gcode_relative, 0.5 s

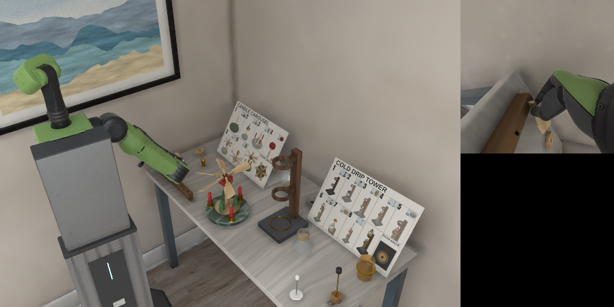R 432 -443 795, 5 -57 -82, 100 10 0, 0, tips 15 35 124, 16 54 126, 7 43 68, -10 40 61. Base. Camera -1378 108 2052, 74 -39 -55, -49 -87 -4

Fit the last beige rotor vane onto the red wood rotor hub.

G91 G1 X-5.9 Y12.5 Z28.8 A1.0 B-0.3 C-3.1 S0.0
M100 (middle) 0.0 1.1 -2.1
M100 (ring) 0.0 0.5 -1.0
